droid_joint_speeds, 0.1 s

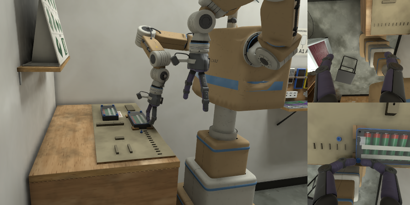R joints 100 5 -116 115 -66 -13 -73, 330 -110 31, 18 0 -98, 0 -100 0, 11, tips 0 -16 129, 0 12 128. L joints 139 40 -112 135 -71 33 -86, 280 255 232, 0 0 -100, 0 -100 0, 126, tips 0 75 146, 0 -74 147. Torso joints 501. Base. Camera 608 942 413, -26 -93 -25, -96 26 4

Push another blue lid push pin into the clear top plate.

[0.10, 0.02, 0.07, 0.08, -0.05, 0.08, 0.06, 0.88, 0.000, 0.000, 0.000, 0.000, 0.000, 0.000, 0.00, 0.00, 0.00, 0.01, 0.00, 0.00, 0.01, 0.00, 0.000, 0.000, 0.000, 0.000, 0.000, 0.000, 0.000, 0.000, 0.000, 0.00]
